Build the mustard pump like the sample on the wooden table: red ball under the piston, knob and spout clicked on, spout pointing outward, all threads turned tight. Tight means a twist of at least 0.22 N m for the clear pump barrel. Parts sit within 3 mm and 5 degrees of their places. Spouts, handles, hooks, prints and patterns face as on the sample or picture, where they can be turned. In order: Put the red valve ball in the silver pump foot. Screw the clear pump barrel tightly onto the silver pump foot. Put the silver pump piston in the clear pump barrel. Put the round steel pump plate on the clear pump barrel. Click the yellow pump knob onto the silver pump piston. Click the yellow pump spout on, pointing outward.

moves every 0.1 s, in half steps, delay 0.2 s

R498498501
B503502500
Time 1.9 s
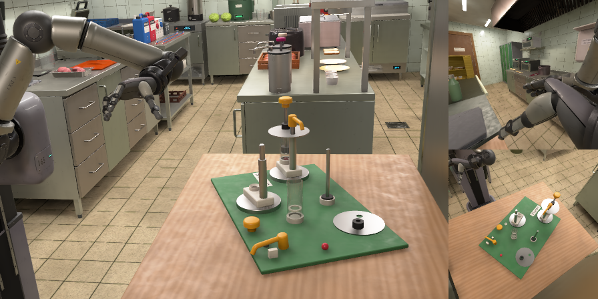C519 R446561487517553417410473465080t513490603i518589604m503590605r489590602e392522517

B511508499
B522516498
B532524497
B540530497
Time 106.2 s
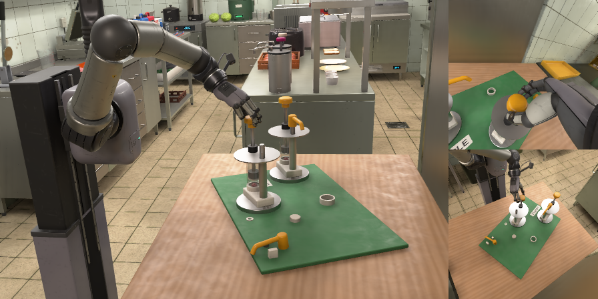C519 R506585549540588523550500414047t516510605i520569606m505570605r492536548e438525499

Rr500499504
Rr500500503
Rt499501500
hold
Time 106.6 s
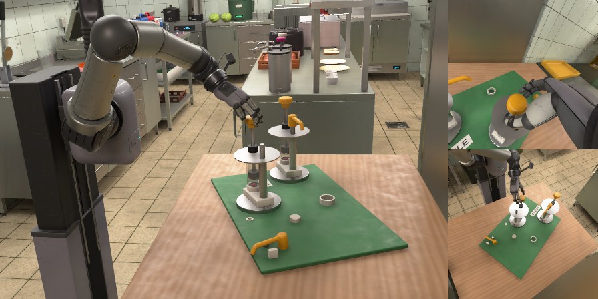C519 R506585549540588523550500414053t513506605i520571605m505572605r492534555e438525499

hold
R497492500
R493482498
R489468496
R484462490
R482478476500504503500m500499500
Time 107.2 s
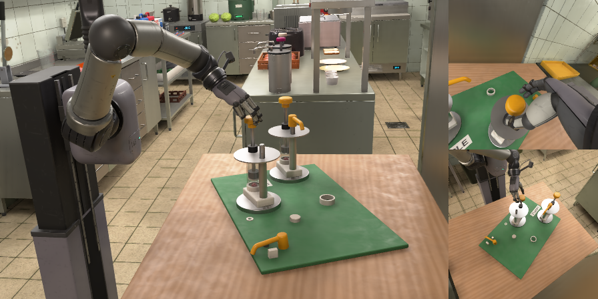C519 R506583549540588523550500414052t513507605i520571605m505572605r492534555e436525498

R484502456498508507500m501500500
R488532429495514512500t500507500i499496500m500496500r500500499
R493552410494520515500t500503500i500497500m500497500r500500501
R503570401493524516500t500508500i500496500m500496500r500500499
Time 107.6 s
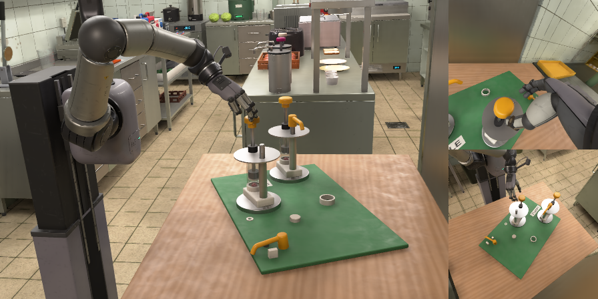C519 R503582542538590521547501412050t513508605i520571605m505571605r492534555e432526494

R515580399493524516500t500500499i500499500m500498500r500500501
R523586403494522518500t500499500m500499500
R529588403494522518500t500499500
R533588405496522517500i500499500m500499500
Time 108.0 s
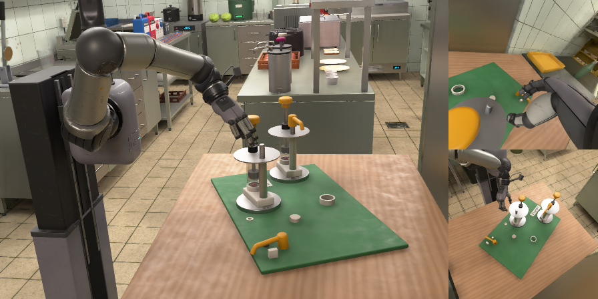C519 R504595524531594513534502406043t513512604i520568605m505568605r492534556e434532488

R536586405496524517500i500499500m501500500
R539586406497524518500t500507499i500496499m500496499r500500499
R540584407497524518500t500502500i500498500m500498500
R541580411497522518500t500508499i500496500m500496500
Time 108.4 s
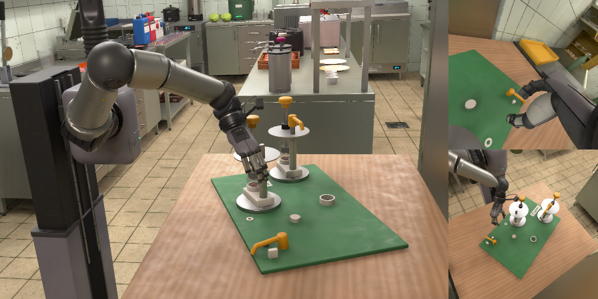C519 R510611507522597507520503402041t513513604i520566605m506567605r492534556e440538485

R539572418497520515500t500499500i500500501m500499500
R532556435499514511500
R521538454499510506500i500501500m500501500
R512520474500506503500
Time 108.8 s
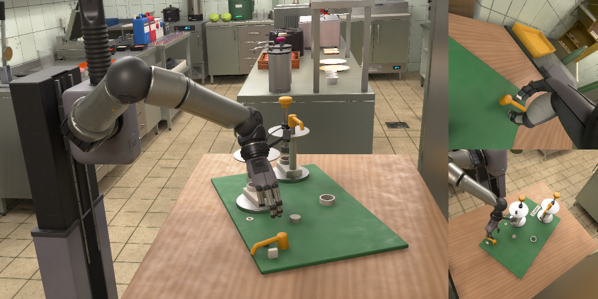C519 R517624492512599504508503400036t513516604i520565606m505564605r492534555e448546485

R505510488
hold
hold
hold
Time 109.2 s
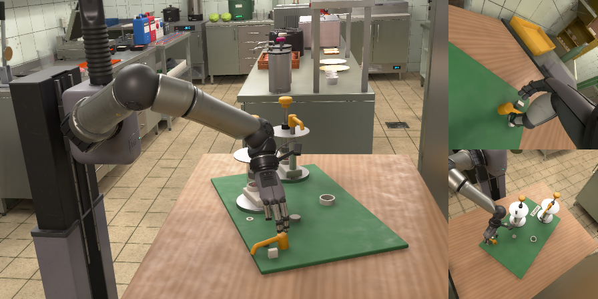C519 R519627488511599504505503400038t513515604i520565605m506565605r492534555e450548485

R500498503
hold
R500508503t500503500i500498500m500499500
R501526504t501510499i500495499m500496499r500500499
R503542503t500505500i500495500m500496500r500500501
R504550505t500503500i500495500m500496500r500500501
R504540505t499501501i500496501m500497501r500500501
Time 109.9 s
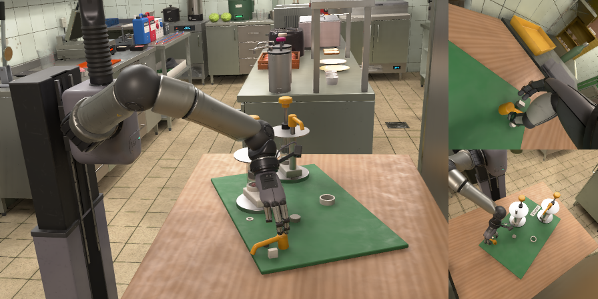C519 R519630488511599504505503400030t513519604i520562605m505563604r492534555e451550486

R501524504t500499500i500499500
Rt500506499i500497499m500497499r500500499
Rt500501500i500499500m500498500r500500499
Rt500507499i500495499m500497499
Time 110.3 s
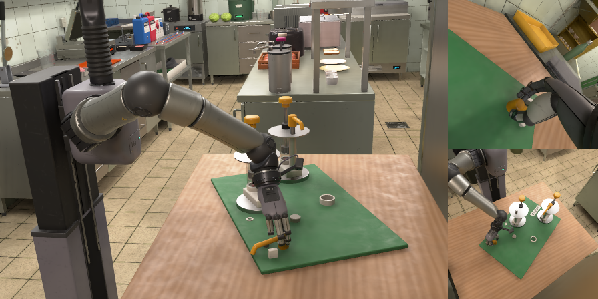C519 R520636488511599504505503400025t513521604i520558605m505559605r492534556e454552487

Rt501513496i499492498m500494498r500500498
Rt502518494i499490497m499491497r500500497
Rt501510498i499494499m500495499
R498496501t501506499i499495500m500497500r500500498
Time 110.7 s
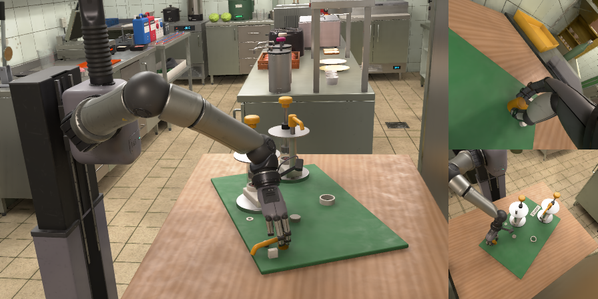C519 R520637488511599504505503400017t513526603i520555605m505556604r492534554e454552487

Rt500503500i499497500m500499500r500500498
Rt500502499i500498499r500500498
Rt500501500m500500499
Rt501501500i500499500r500501499
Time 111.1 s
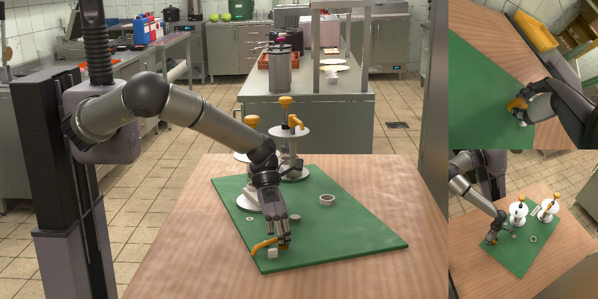C519 R520636488511599504505503400018t512525604i520555606m505556605r492534551e454552487

Rt501500500m500501500r500501500
Rt501502499r500500501
Rt501509497i499495498m500496499
Rt502517495i499491497m500492498
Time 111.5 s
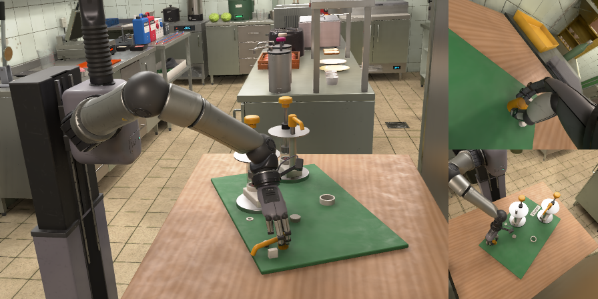C519 R520636488511599504505503400020t513523604i520555606m505557604r492535550e454552487

Rt502520493i499489496m500491497r500501498
R500496503
R498482507498494501500t502519493i498489497m499491497
R499464514498486501500r500501498
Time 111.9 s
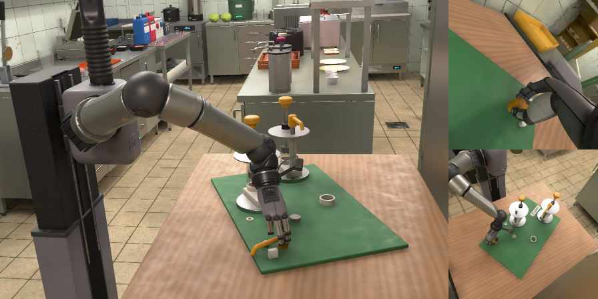C519 R520636488511599504505503400016t513526604i520554605m505555604r492535550e454552487

R495450525500474503500
R495444535500464503500
R493442542500456503500
R496442545498454504500e466478487
